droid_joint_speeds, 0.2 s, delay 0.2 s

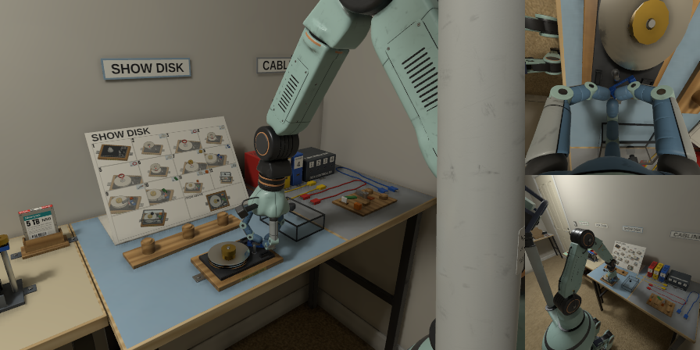R joints -4 19 121 7 26 16, 402 44 36, 8 7 -99, 95 -31 5, 9, tips 0 -12 133, 11 6 133, -11 6 133. Torso joints 212. Base. Camera -146 457 464, 75 -56 -35, -60 -80 0

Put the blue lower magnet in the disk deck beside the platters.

[0.00, 0.00, 0.00, 0.00, 0.00, 0.00, 1.00, 0.000, -0.022, 0.022, 0.028, 0.015, 0.032, -0.027, 0.013, 0.027, 0.000, 0.000, 0.000, 0.00]
